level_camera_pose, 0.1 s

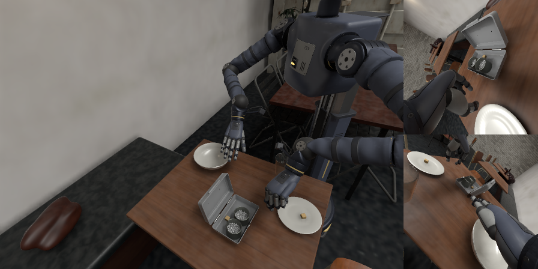R 109 644 728, -3 100 -7, -34 -7 -94, 30, tips 56 104 74, 27 144 97, 5 153 102, -17 145 98, -39 121 88. L 203 641 420, 6 97 -24, 92 4 40, 16, tips 15 -25 124, 15 -68 125, 7 -43 73, -10 -40 65, -21 -38 59. Camera 1467, -5 60 80, 100 9 0
R527661432497600493466493406030t500500500i500500500m500500500r500500500l500500500 L551660355506597476592504540016t500500500i500500500m500500500r500500500l500500500

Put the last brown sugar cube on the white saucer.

Rl500501498 L537660355506598480584506554015
